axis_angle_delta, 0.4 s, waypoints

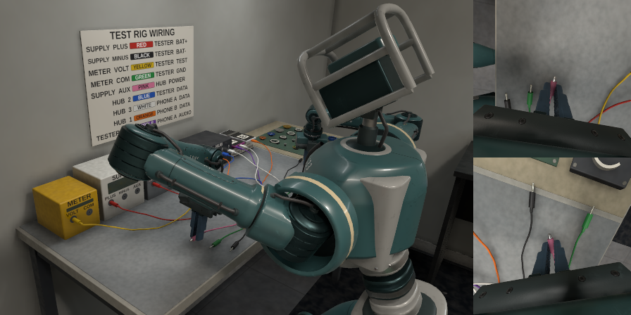R 382 -507 33, 10 -14 -99, -85 -53 -1, 9. L 382 123 32, 2 16 -99, 100 -7 0, 9. Base. Camera -198 774 611, 54 -75 -38, -80 -60 4

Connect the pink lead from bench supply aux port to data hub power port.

right position: 6.2 3.4 4.0; rotation: 0.01 -0.02 1.00 9.5; gripper: 0.0
left position: 4.2 -0.6 4.0; rotation: 0.02 -0.01 -1.00 16.5; gripper: 0.0
base: 0.0 0.0 0.0
